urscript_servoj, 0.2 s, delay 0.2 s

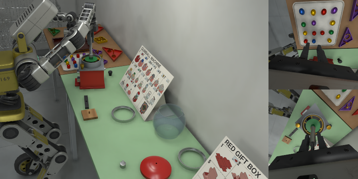R joints 121 -12 -92 48 -61 104 -77, 439 95 294, 0 0 -100, 64 77 0, 26. L joints 123 75 -110 110 -78 98 -71, 379 363 157, 0 0 -100, 97 -26 0, 26. Torso joints 320. Base. Camera 29 -1518 1024, 34 77 -54, 92 -38 5
servoj([2.1174, -0.2039, -1.6002, 0.8321, -1.0710, 1.8219, -1.3508]) # right
rq_move(194) # right
servoj([2.1424, 1.3171, -1.9167, 1.9168, -1.3677, 1.7178, -1.2392]) # left
rq_move(194) # left
set_torso([0.320])
set_base([0.000, 0.000, 0.0000])

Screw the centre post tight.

servoj([2.0740, -0.2045, -1.5121, 0.8308, -1.1627, 1.8615, -2.1579]) # right
rq_move(195) # right
